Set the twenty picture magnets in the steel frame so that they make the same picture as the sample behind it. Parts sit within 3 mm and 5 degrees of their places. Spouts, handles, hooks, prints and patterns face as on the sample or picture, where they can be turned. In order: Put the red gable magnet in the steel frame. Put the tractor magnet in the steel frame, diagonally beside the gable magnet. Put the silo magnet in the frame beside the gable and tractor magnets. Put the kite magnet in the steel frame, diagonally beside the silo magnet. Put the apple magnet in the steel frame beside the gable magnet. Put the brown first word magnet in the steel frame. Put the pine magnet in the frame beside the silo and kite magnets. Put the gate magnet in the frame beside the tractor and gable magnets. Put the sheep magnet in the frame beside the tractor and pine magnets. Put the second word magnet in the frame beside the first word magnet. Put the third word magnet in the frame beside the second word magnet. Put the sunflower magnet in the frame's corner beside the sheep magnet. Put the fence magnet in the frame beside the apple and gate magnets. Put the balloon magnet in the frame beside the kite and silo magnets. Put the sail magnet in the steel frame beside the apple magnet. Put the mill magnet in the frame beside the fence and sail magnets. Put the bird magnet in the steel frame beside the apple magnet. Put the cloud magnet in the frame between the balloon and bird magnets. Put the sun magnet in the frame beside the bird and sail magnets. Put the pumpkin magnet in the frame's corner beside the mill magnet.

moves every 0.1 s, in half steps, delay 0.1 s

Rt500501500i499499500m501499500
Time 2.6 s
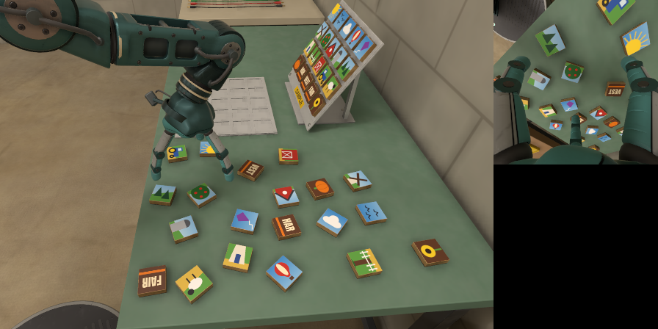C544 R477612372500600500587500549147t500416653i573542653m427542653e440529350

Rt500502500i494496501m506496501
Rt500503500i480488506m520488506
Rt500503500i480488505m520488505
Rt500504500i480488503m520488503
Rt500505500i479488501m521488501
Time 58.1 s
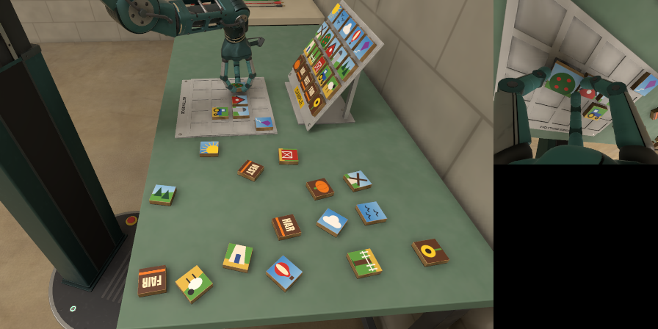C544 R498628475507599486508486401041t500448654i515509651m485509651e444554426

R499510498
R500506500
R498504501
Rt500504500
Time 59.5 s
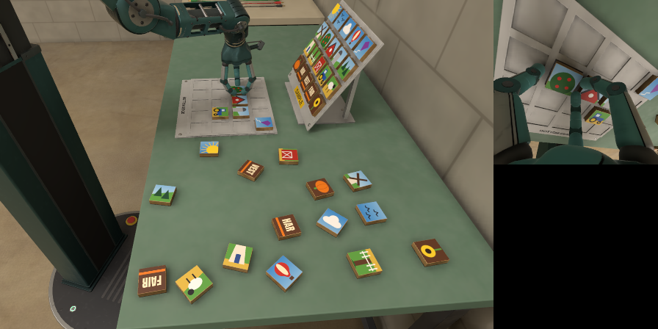C544 R498630475507599488508487401048t500437654i515509651m485508651e444554426

R500500500t500496499
Rt500500499
Rt500502500
hold
R500498500t500502500
R499492496t500501500
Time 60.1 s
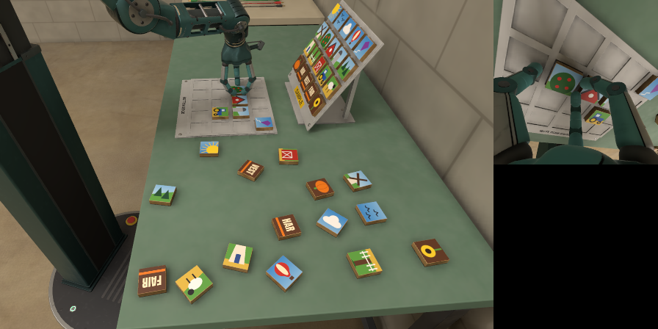C544 R498630475507599488508487401050t500434653i515509651m485508651e444554426

R500484494500498500500
R501476491502496499500
R505470488502492499500
R509472476500480500500
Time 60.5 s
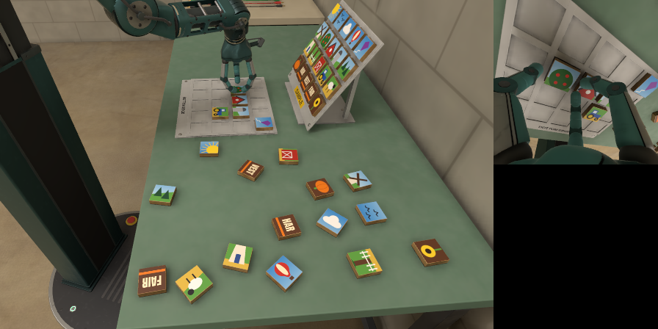C544 R498627473507599489509488401049t500435653i515508651m485508651e443555424

R517476459499464503500
R529486437497446505500
R538494419497434505500
R539498408495428504500
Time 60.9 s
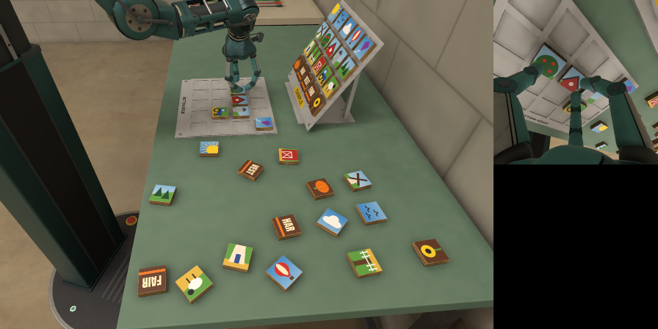C544 R502622465509599490535488407049t500435653i515508651m485508651e447554421

R540498406495424504500
R542498407494424502500
R542498405492424500500
R540498406492424500500
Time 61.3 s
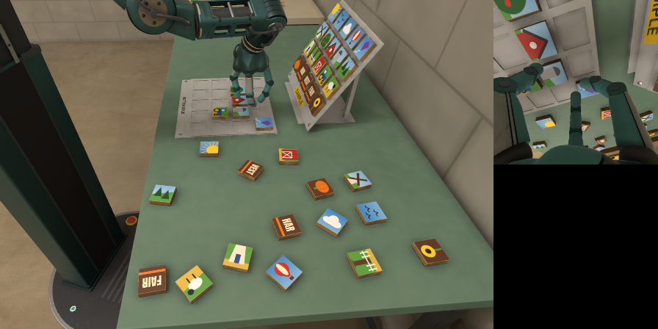C544 R511622444511599493580487441049t500435653i515508651m485508651e457549416

R537498405489424499500
R537498405487424498500
R535498403487422498500
R532498402485422500500
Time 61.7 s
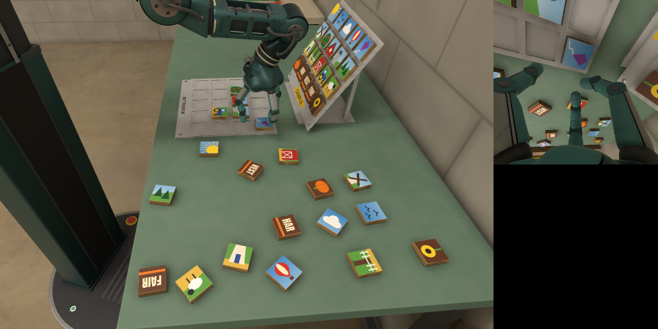C544 R519621423515599495599484495049t500435653i515508651m486508651e466543411

R531498403484424503500
R526498400482422503500
R523500399482422503500
R517502399483422507500
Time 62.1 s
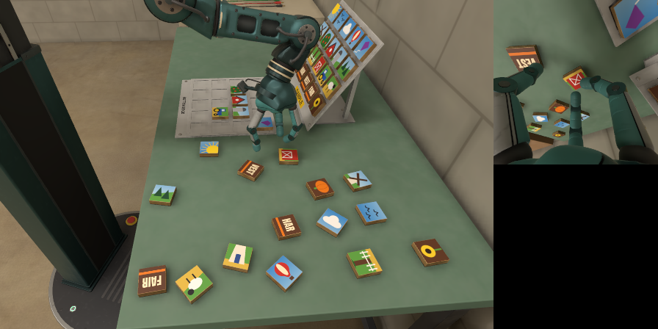C544 R525621402516599495585489552049t500435653i515508651m486508651e469541406

R512502398484420509500
R506502398486420510500
R500506398490422514500
R494512399491422513500
